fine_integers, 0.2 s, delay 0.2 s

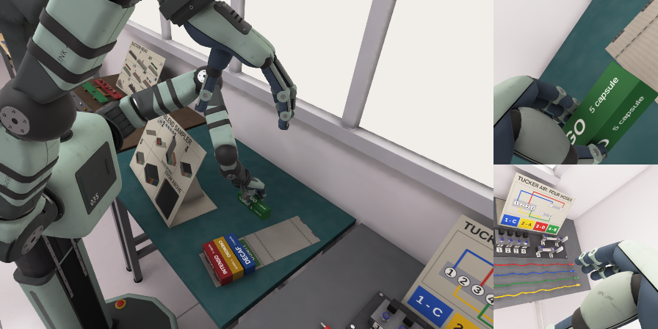R 505 -215 1522, 0 0 -100, 100 0 0, 81, tips 13 -10 103, 18 89 104, 3 90 105, -11 90 102. L 504 262 940, 0 -1 -100, -73 -68 0, 30, tips 13 -16 105, 18 -59 105, 3 -59 105, -10 -58 102. Base. Camera 549 -555 1689, -8 81 -59, 99 14 6
50521,-21514,152217,-22213,-22191,32,8060,1252,-1034,10329,1776,8897,10428,330,8962,10529,-1056,8989,10218,50384,26191,93951,28798,-12452,54,3040,1348,-1572,10455,1773,-5881,10535,282,-5864,10503,-1049,-5829,10182,0,0,0

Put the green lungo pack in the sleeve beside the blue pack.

50460,-21595,152245,-22212,-22205,6,8060,1251,-1032,10330,1776,8896,10428,329,8961,10529,-1056,8988,10219,51930,16042,93899,28355,-13484,153,1591,1390,-3421,10042,1692,-4894,10264,315,-5295,10330,-1033,-5598,10120,4,3,0
